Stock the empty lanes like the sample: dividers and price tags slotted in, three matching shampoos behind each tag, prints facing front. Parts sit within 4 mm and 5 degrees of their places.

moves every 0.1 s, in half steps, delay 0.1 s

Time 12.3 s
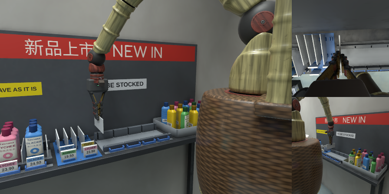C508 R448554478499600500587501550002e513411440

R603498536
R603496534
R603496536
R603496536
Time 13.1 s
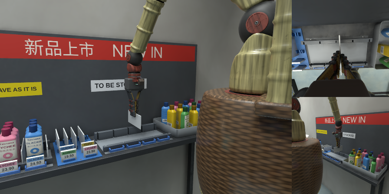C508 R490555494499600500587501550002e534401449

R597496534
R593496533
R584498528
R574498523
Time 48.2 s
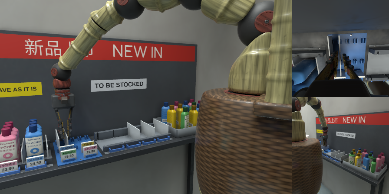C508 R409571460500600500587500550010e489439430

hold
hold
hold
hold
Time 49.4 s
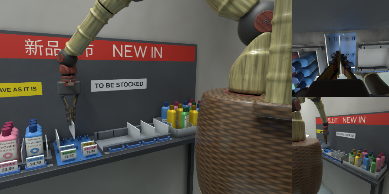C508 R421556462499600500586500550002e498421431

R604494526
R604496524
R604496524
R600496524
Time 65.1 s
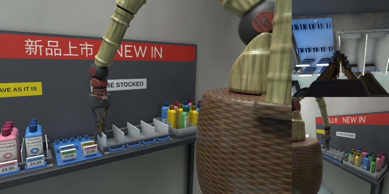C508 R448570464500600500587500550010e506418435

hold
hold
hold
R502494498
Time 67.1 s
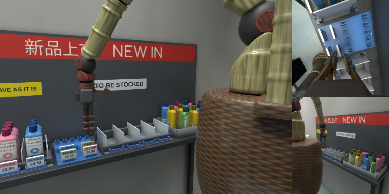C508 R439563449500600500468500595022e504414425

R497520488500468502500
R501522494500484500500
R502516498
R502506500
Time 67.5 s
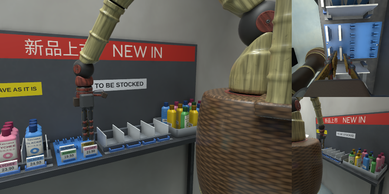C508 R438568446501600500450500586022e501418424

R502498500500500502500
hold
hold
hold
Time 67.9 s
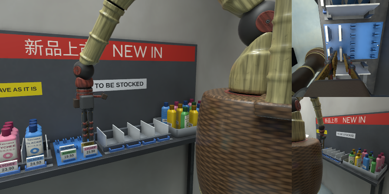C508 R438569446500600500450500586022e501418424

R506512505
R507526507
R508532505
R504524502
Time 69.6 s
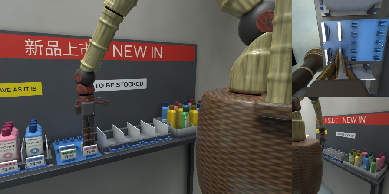C508 R438576447500600500450500586008e499423425

hold
R502484500
R502462500
R506434503
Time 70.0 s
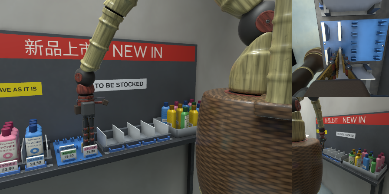C508 R438575447500600500450500586008e499422425

R512412503
R534412503
R564432504
R590460505
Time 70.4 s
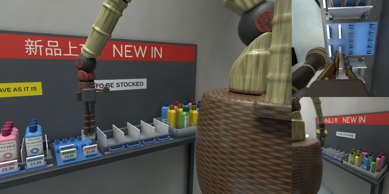C508 R442558447499600500450499586008e509407423

R602484506
R596508507
R582526506
R558536504
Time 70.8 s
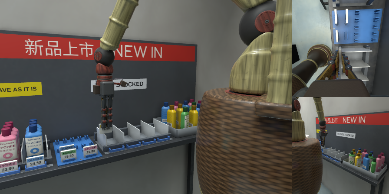C508 R462556449499600500450500586008e517401425

R534544501
R516540500
R510532501
R506518501
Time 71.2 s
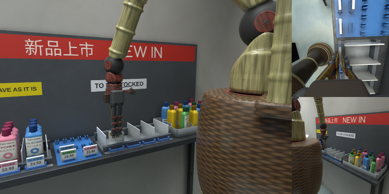C508 R468565449500600500450500586008e516405427

R504508500
hold
hold
R502498500
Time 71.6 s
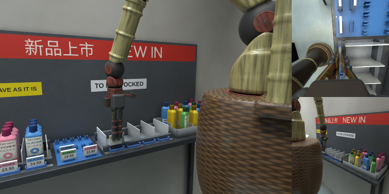C508 R468568449500600500450500586008e515407428

hold
hold
hold
hold
R506496505
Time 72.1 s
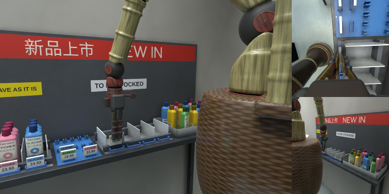C508 R468568449500600500450500586008e514407428

R507500507
R506504505
R504506502
R502506500
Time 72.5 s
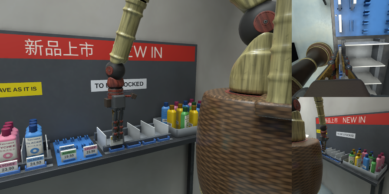C508 R469569450500600500450500586008e514408429

R504508500
R504508500
R504508500
R504506500
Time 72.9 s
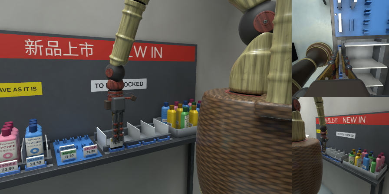C508 R469572450500600500450500586008e513409429

R504506500
R502508500
R502508500
R502508500
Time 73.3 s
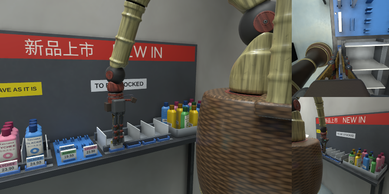C508 R469574450500600500450500586008e512411429

R504506500
R504508500
R502506500
hold
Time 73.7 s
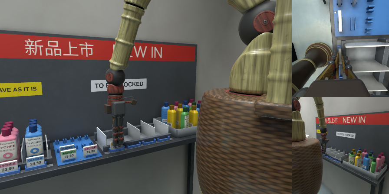C508 R469575450500600500450500586008e512413430

R502496500
hold
hold
hold
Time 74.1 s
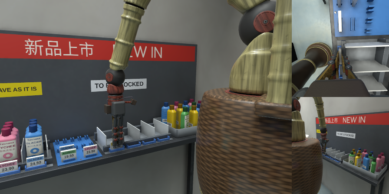C508 R469575450500600500450500586007e512412430

hold
hold
R504496500500500500514
hold
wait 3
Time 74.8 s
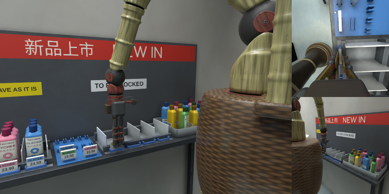C508 R469575450500600500450500586016e512412430

hold
hold
hold
R502484500
R502462500
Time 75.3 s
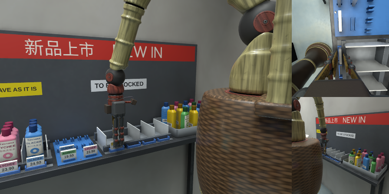C508 R469575450500600500450500586022e512412430

R491442493
R472434481
R445446469
R420468458
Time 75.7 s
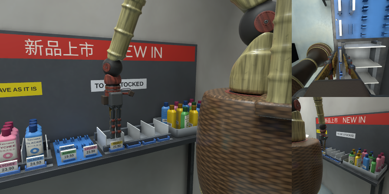C508 R465564448500600500450500587022e515406426

R410490449
R405496449
R407498449
R408496449
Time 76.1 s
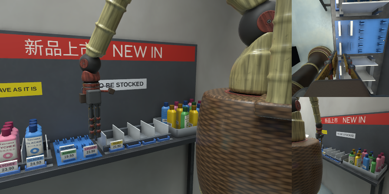C508 R442562436501600500450500586022e505410417

R416502452
R430512459
R453524471
R477528488
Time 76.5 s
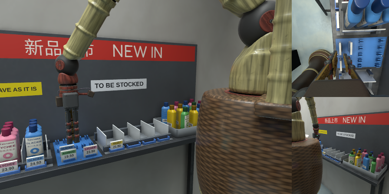C508 R427565427501600500450500586022e497418412

R496522498
R504510502
R504500500
hold
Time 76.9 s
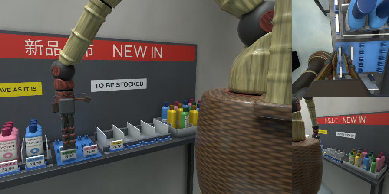C508 R426569427500600500450500586022e495421412

hold
hold
hold
R504512500
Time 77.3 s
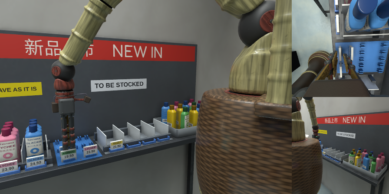C508 R426569426500600500450500586022e495421412

R506526499
R506532499
R500524500
R502514500
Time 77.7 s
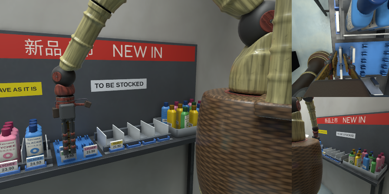C508 R426574426500600500450500586022e494424413

hold
hold
hold
hold
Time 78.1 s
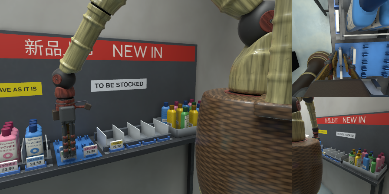C508 R426576426500600500450500586022e493426413

R502496500500500500478
hold
hold
R504496500
hold
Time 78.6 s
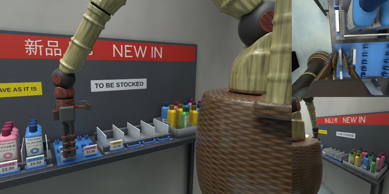C508 R426576426500600500450500586021e493426413

hold
hold
hold
hold
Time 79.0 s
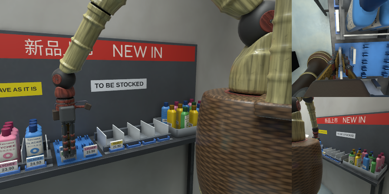C508 R426576426500600500450500586008e493426413

hold
hold
hold
R504482500
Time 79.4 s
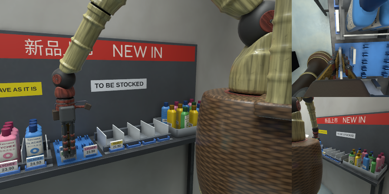C508 R426576426500600500450500586008e493426413

R504460500
R506430503
R512408505
R532412517
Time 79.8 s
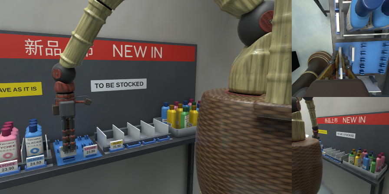C508 R426569426500600500450500586008e496420412

R563436536
R590466549
R599484556
R601496556
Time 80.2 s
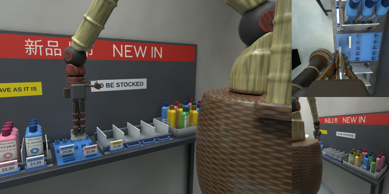C508 R437555432499600500450500586008e506407415

R601498556
R601496556
R603496556
R601498556
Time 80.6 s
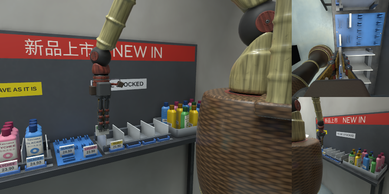C508 R461555446499600500450500586008e518399424

R599500554
R590508549
R578522542
R557536532
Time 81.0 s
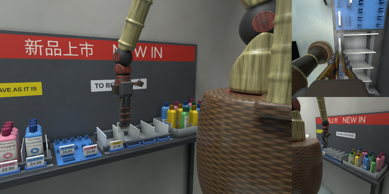C508 R478556456499600500450500587008e525397429

R534544519
R515542510
R506534503
R504520500
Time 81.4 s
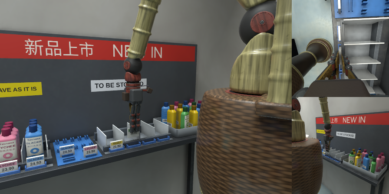C508 R486566461500600500450500586008e524403436

R504508498500500502500
hold
R502498500
R502500500
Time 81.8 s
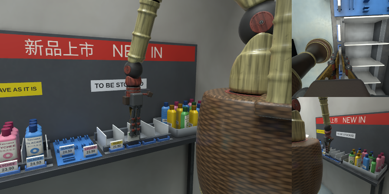C508 R487568461500600500450500586008e524404436

hold
hold
hold
hold
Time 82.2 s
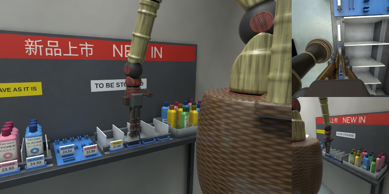C508 R486569461500600500450500586008e524404436

hold
R504500498
R502504498
R502508500
R502508500
R504508500
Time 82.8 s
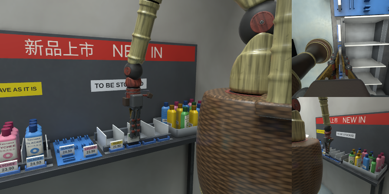C508 R486570460500600500450500586008e523406437

R504508500
R504508500
R502508500
R502508500
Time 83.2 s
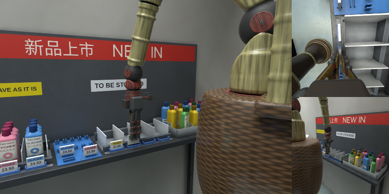C508 R487573460500600500450500586007e522408437

R502508500
R502508500
R502508500
R502508500
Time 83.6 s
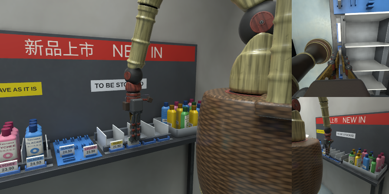C508 R486575460500600500450500586007e521409438

R504504500
R502496500
R504496500
hold
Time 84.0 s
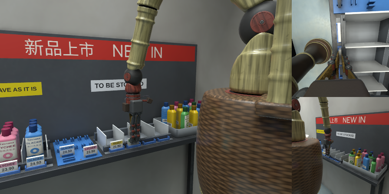C508 R486576460500600500450500586007e520410438

hold
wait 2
R502498500500500500514
hold
hold
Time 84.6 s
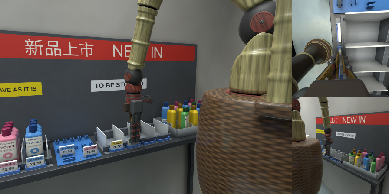C508 R486576460500600500450500587007e520410438

hold
hold
hold
R504494500
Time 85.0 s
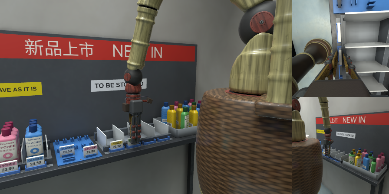C508 R486576460500600500450500586022e520410438

R504480500
R502458500
R487440493
R468432481
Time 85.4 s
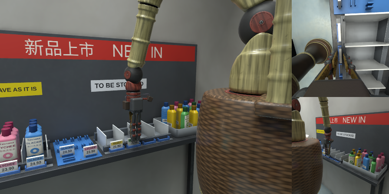C508 R487572460500600500450500587022e522407437

R441448466
R418474456
R407494449
R405500447
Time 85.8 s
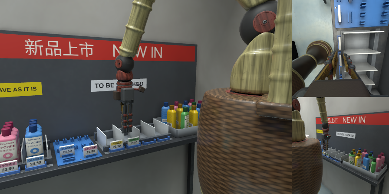C508 R472562453500600500450500587022e518403428

R407496449
R410496449
R420504454
R433516461
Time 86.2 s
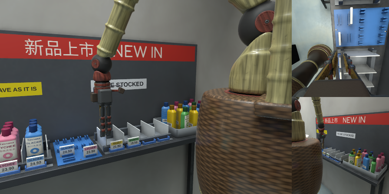C508 R452562442500600500450500586022e508408421

R456524476
R481528490
R498522498
hold
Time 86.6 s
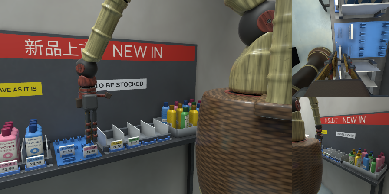C508 R444568437501600500450500586022e503414419

hold
R504496500
hold
hold
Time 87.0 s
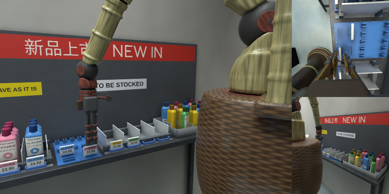C508 R444569437500600500450500586022e503414419

R504514500
R506528501
R506532499
R502522500
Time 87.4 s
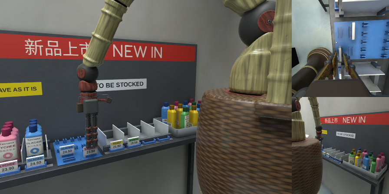C508 R445572437500600500450500586022e502416420

R504512498
R504502500
hold
hold
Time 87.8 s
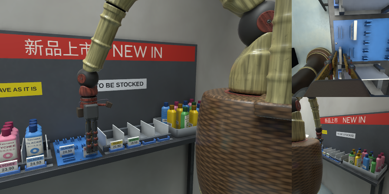C508 R444576437500600500450500586022e501419420

R502496500500500500478
hold
hold
hold
